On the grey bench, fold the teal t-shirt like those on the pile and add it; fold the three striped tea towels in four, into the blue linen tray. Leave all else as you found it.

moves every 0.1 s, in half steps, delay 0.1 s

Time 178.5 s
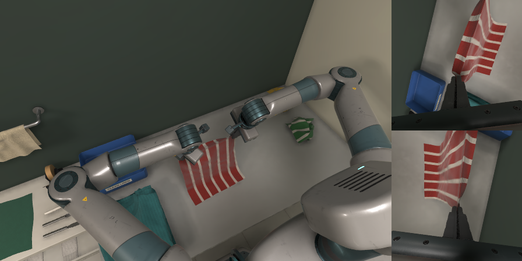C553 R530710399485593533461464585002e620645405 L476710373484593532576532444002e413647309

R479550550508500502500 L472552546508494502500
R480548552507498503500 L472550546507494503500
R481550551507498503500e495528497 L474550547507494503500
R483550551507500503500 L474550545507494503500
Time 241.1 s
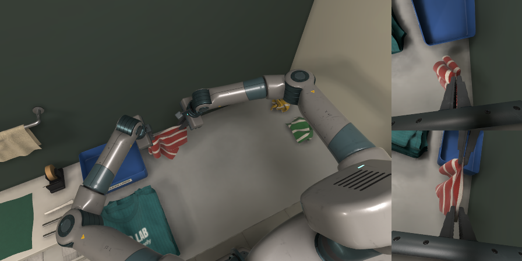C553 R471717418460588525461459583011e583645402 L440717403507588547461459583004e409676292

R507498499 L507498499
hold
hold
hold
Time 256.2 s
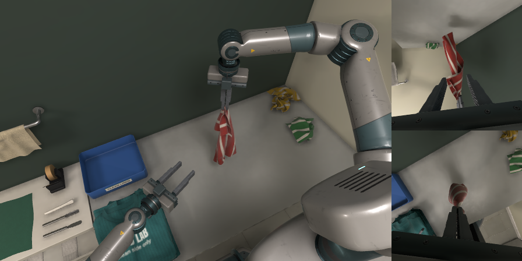C553 R519669402500600500598500482003e605600396 L482706358560513579421500561055e403684231

hold
hold
hold
hold
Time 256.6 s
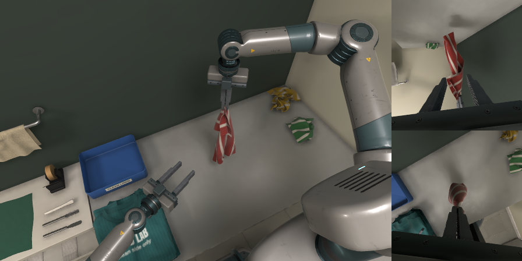C553 R519669402500600500598500482003e605600396 L482706358560513579421500561055e403684231

hold
hold
hold
hold
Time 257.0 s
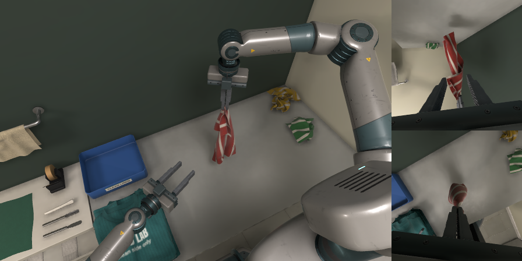C553 R519669402500600500598500482003e605600396 L482706358560513579421500561055e403684231

hold
hold
hold
L508488506499502497500
L513476515495506496497
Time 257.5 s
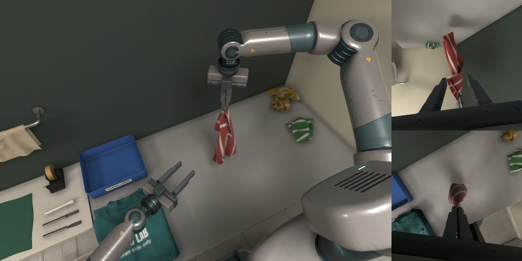C553 R519669402500600500598500482003e605600396 L482706358560513579421500561055e403684231

L522458528489510490500
L531446539484514488497
L540440547481518484500
L545440550481520484496
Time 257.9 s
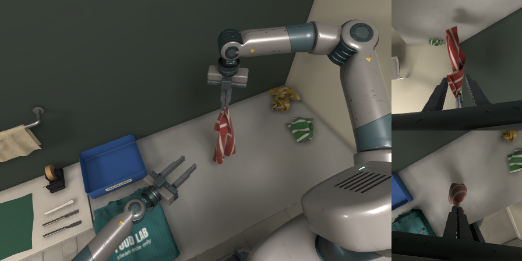C553 R519669402500600500598500482003e605600396 L485700363565513574424508565049e400679238

L551444551480522482500
L556450550480522482497
L562458551478522481500
L568468552478520481496
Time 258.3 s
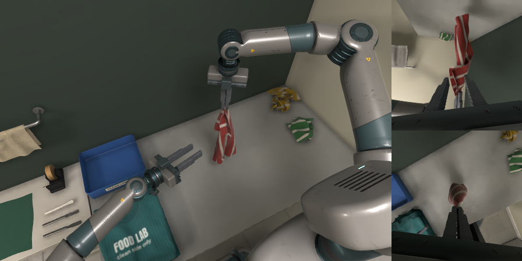C553 R519669402500600500598500482003e605600396 L493692371575514564434523572042e398673254

L573478552481518484500
L576490549484514486497
L577500547
L578506545495504496496
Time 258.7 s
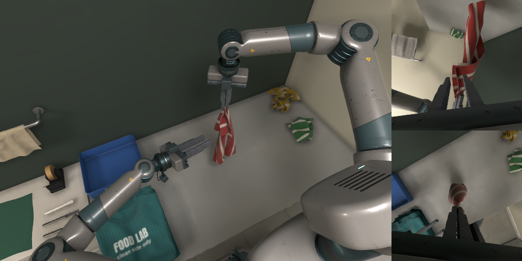C553 R520669402500600500598500482003e605600396 L504689380583513555445536575035e401673271

L577510547
L576510545
R504498497 L565508539
L552506531
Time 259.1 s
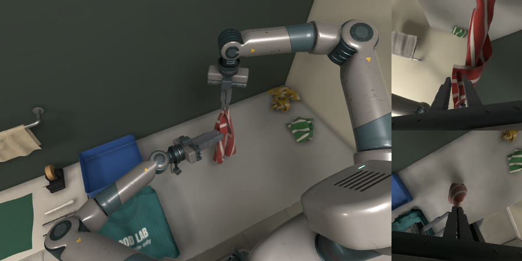C553 R520669402500600500598500482003e605600396 L516690388583513554446538575031e405674285

L534504518
L516500508500498500497
hold
hold
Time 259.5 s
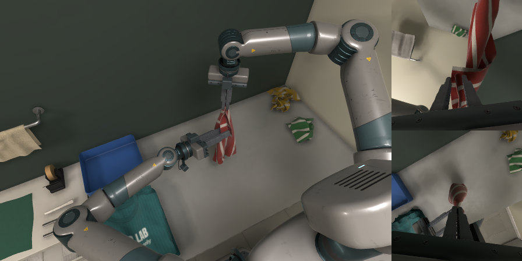C553 R520669402500600500598500482003e605600396 L521691391583513554445538575028e408674292

hold
hold
hold
hold
hold
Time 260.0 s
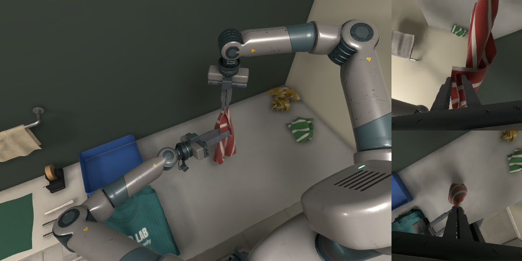C553 R520669402500600500598500482003e605600396 L521691391583513555445538575028e408673292

L504498497500500500472
hold
hold
hold
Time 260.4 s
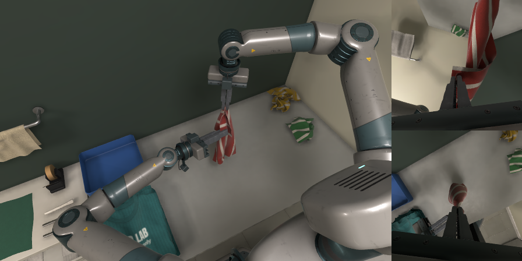C553 R520669402500600500598500482003e605600396 L521691391583512555445538574002e408673292

hold
hold
R503498499500500500527 L501498498
R503496499500500500540 L501498498501500503500
R503488499500500500532
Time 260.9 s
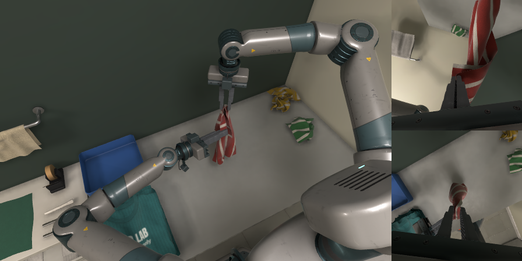C553 R520669402500600500598500482033e605600396 L521691391583512554445538574002e408673292

R507480499499500502508 L499498497
R513474501499494502500 L495496496500502504500
R522474506500486504500 L488492492501502507500
R531472510499474506500 L481488489502504514500
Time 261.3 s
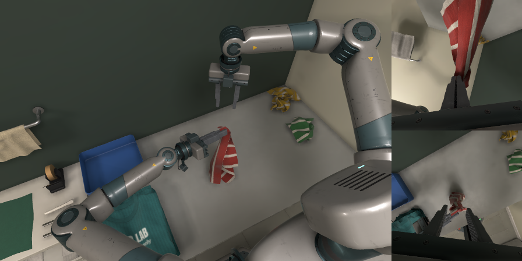C553 R521666402500600500599500484050e606599396 L521691391583514554445537575002e408672292

R541470517498466508503 L474486485502504519500
R546470519498460508500 L470484484501506522500
R549474518498458508500 L471482482500506524500
R549482518499458511500 L473480483500506524500
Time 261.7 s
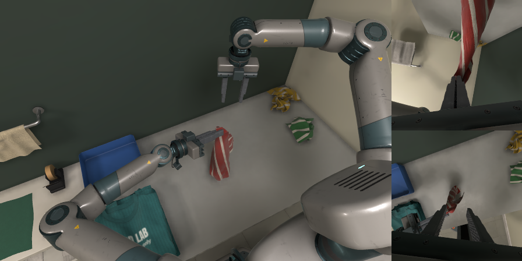C553 R526661405496600499600504502053e613600397 L516689389582521552443531576002e405663291

R548490520500458513500 L475478484499506526500
R548496520501460516500 L475478486499504526500
R551502519504460520500 L480476486497504525500
R553506518503462521500 L480476486496504527500
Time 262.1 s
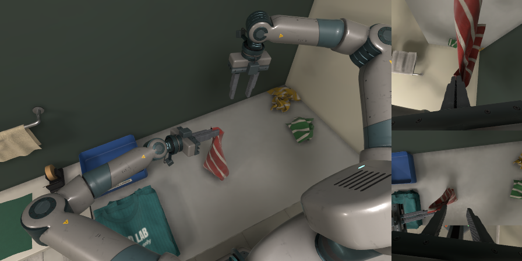C553 R534660408489599497596512525053e624604397 L512686387580533550442524578002e403648291

R556508517505462522500e587542494 L482474487496504527500
R557510515505462522500e587542490 L482472487496504527500
R557514515505462522500 L482470487497504525500
R556516513505462522500 L482470487495504524500
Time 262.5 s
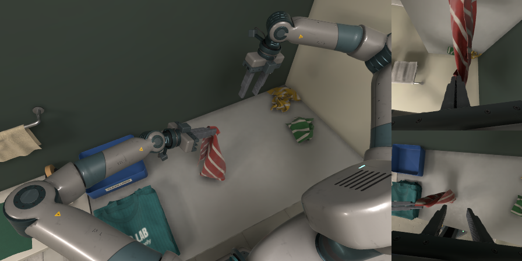C553 R543662412477597496586522545053e638610396 L509682385576545548441517579002e403631291

R556516513505464522500 L482468487495506524500
R555518510505464522500 L484468488494506526500
R555518510504464524500 L484468488497506525500
R552520507502462523500 L485468489497504525500
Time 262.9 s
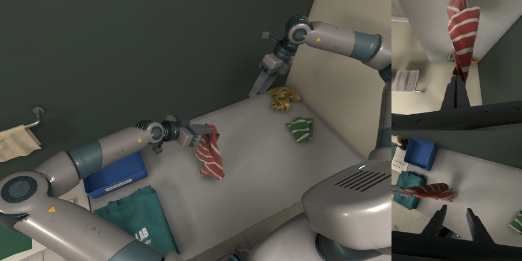C553 R551664414466594493572531562053e652618393 L506677383570556544441511580002e406617290

R548522505503462521500 L483468490497504525500
R541524502505462522500 L483468490497504525500e529426500
R538524500505462522500 L483466490497504525500e530428501
R532524497505462522500 L483468490495504524500
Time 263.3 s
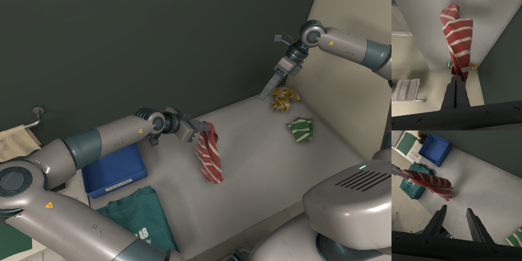C553 R559668415457589487553537577053e662627390 L503673382563566541442504581002e410605290

R527524495505462522500 L484468488494504526500
R517524492504464524500 L484470488494504526500
R510524489506466525500 L484468488495504524500
R503524488508472530500 L483468490496504522500
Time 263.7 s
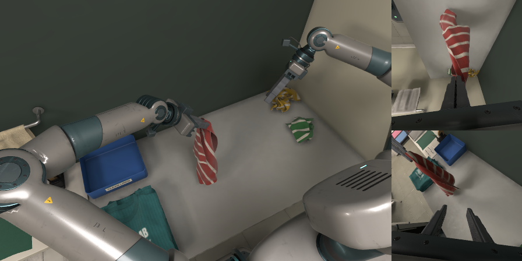C553 R563673415449583479530540586053e669633387 L500668381554575538444499583002e414594289

R496522489510480536500 L483468490495504520500
R494524489511486538500 L483470490495504520500
R491524487512488541500 L485470489493504519500
R489526486512488541500 L485470489492504521500
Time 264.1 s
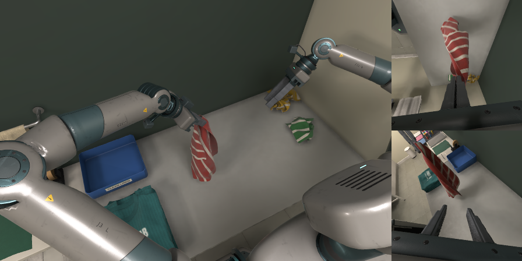C553 R563677414437574476512540591053e675639383 L498663380546582535446495584002e418587289

R489530486511488543500 L483470490493504519500
R486530487511488543500 L483470490493504519500
R484534486511488543500 L483470490493502519500
R481534484512488541500 L483468490493502519500
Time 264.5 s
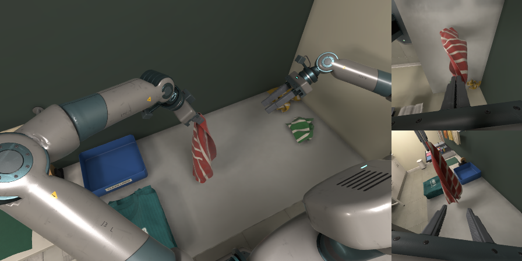C553 R561682412423559475497535594053e681646378 L496658379538587530448493585002e422582289

R480536482512488541500 L485470489493504519500
R479536479512488541500 L485470489493504519500
R477538478512488541500 L485470489493504519500
R473540477512488541500e492552498 L485468491493504519500
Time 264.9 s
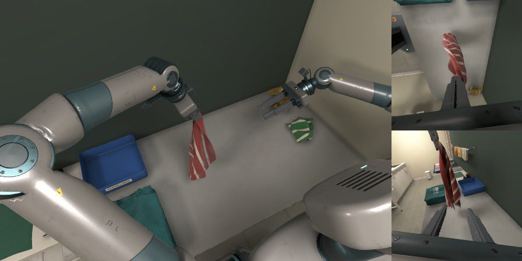C553 R558688409413542473483527595053e683653375 L493654377529592526451491587002e427577289

R469540477511488543500e482558505 L485468491493504519500
R466542473511488543500 L485468489493504519500e537468506
R464544472511490543500 L485470489493502519500
R461544471512490541500 L485468489493502519500
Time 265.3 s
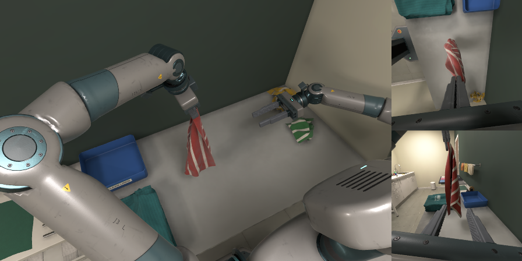C553 R553695406408522468471516595053e682662375 L491649376520596522454489588002e432572290

R460544468512490541500 L485470491493502519500
R461538471510490536500 L488474492494504517500
R467532476507492528500 L490480493496504514500
R479520484
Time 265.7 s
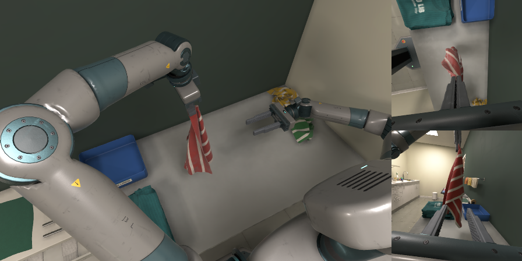C553 R547702402407504464464503593053e676675376 L489645375510598518456488589002e438567290

R489508490503498508500
hold
hold
hold
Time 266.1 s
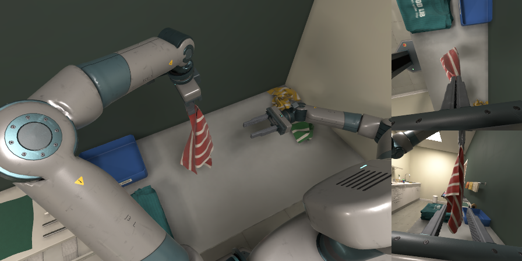C553 R545704400407500463463500593053e673680376 L489644375508598517457488589002e439566291

hold
hold
L497498496
R495498496 L494498495
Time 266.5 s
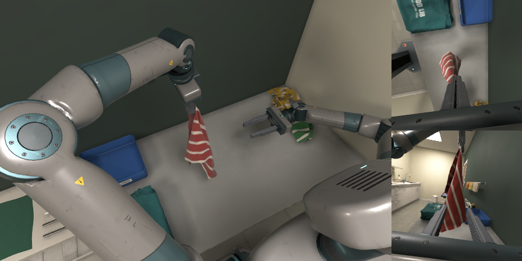C553 R545704401407500463463500593053e673680376 L489644375508598517457488589002e439566291

R494498495
hold
hold
hold
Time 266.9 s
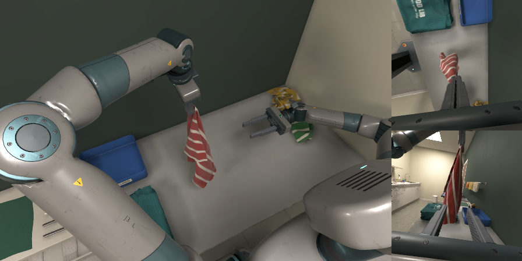C553 R545704400407500463463500593053e673680376 L488644375508598517457488589002e439566290

hold
hold
hold
hold
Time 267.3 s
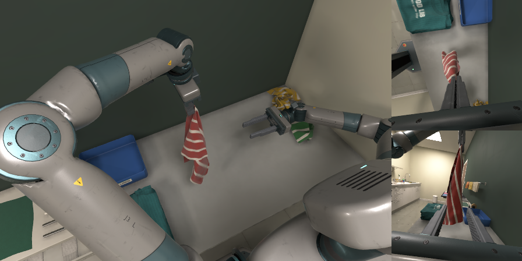C553 R545704400407500463463500593053e673680376 L488644375508598517457488589002e439566290

hold
hold
hold
hold
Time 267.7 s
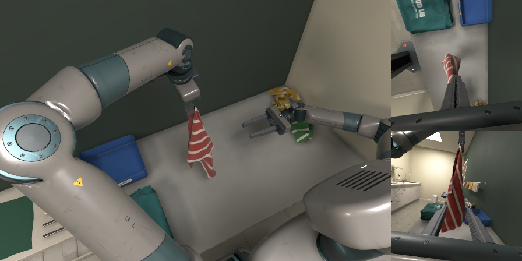C553 R545704400407500463463500593053e673680376 L488644375508598517457488589002e439566290

hold
hold
hold
hold
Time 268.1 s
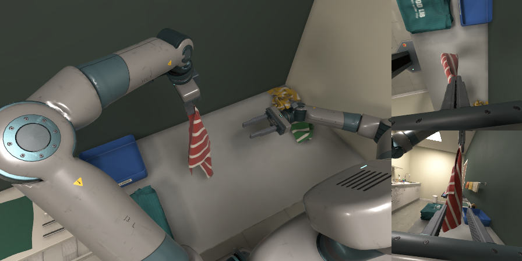C553 R545704400407500463463500593053e673680376 L488644375508598517457488589002e439566290

hold
hold
hold
hold
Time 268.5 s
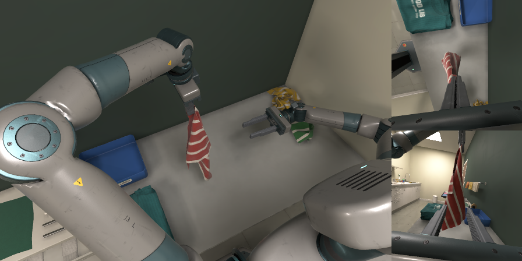C553 R545704400407500463463500593053e673680376 L488644375508598517457488589002e439566290

hold
hold
hold
hold
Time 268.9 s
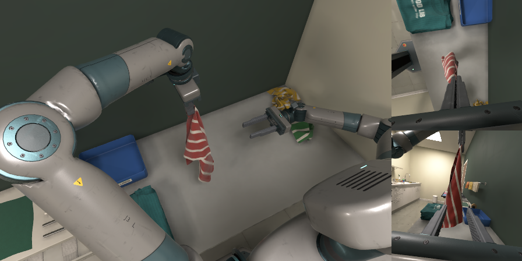C553 R545704400407500463463500593053e673680376 L488644375508598517457488589002e439566290

hold
hold
hold
hold
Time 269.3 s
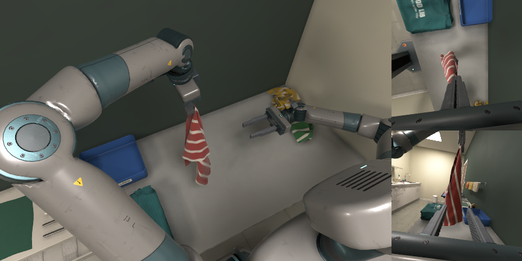C553 R545704400407500463463500593053e673680376 L488644375508598517457488589002e439566290

hold
hold
hold
hold
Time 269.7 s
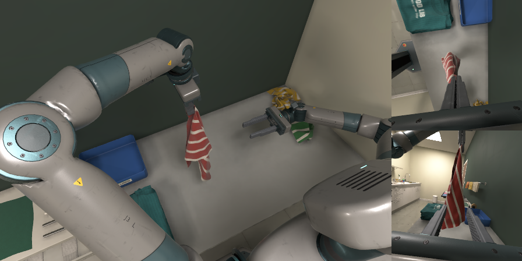C553 R545704400407500463463500593053e673680376 L488644375508598517457488589002e439566290

hold
hold
hold
hold
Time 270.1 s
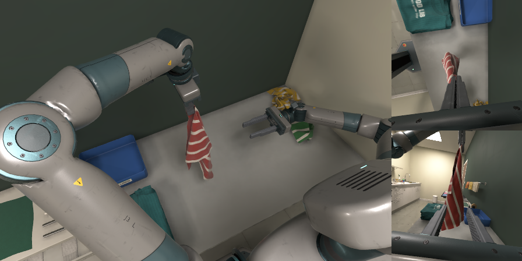C553 R545704400407500463463500593053e673680376 L488644375508598517457488589002e439566290

hold
hold
hold
hold
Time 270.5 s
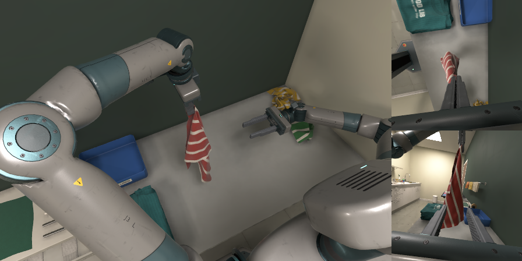C553 R545704400407500463463500593053e673680376 L488644375508598517457488589002e439566290

hold
hold
hold
hold
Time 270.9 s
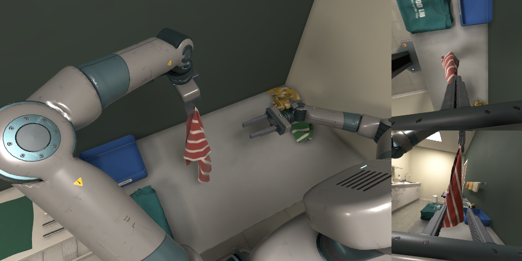C553 R545704400407500463463500593053e673680376 L488644375508598517457488589002e439566290

hold
hold
hold
hold
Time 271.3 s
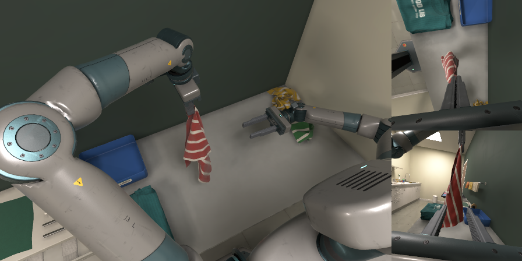C553 R545704400407500463463500593053e673680376 L488644375508598517457488589002e439566290

hold
hold
hold
hold
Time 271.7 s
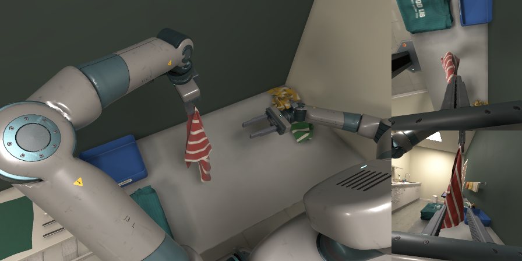C553 R545704400407500463463500593053e673680376 L488644375508598517457488589002e439566290

hold
hold
hold
hold
hold
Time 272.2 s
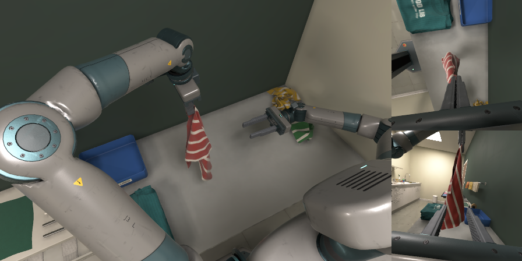C553 R545704400407500463463500593053e673680376 L488644375508598517457488589002e439566290

hold
hold
hold
hold
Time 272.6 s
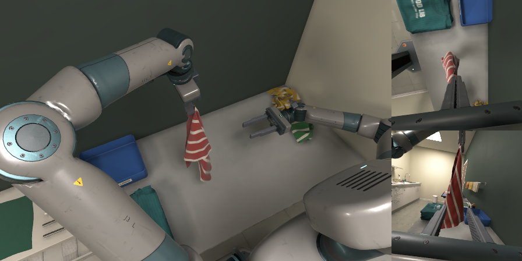C553 R545704400407500463463500593053e673680376 L488644375508598517457488589002e439566290

hold
hold
hold
hold
